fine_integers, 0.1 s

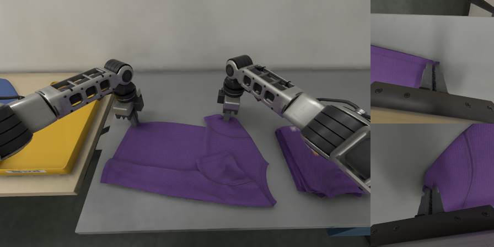R 577 -155 814, 0 0 -100, -98 18 0, 3. L 552 184 815, 0 -1 -100, 98 -18 0, 4. Base. Head 0 49. Camera 117 0 1302, 66 0 -75, 0 -100 0
57713,-15487,81440,-20056,24175,-80,331,55175,18400,81451,24090,20069,-21,385,0,0,0,6,8505

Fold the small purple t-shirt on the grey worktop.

57223,-15487,83540,-20099,24227,8,12,54985,18490,81951,24272,20042,-40,0,-18,2,1,-12,8486
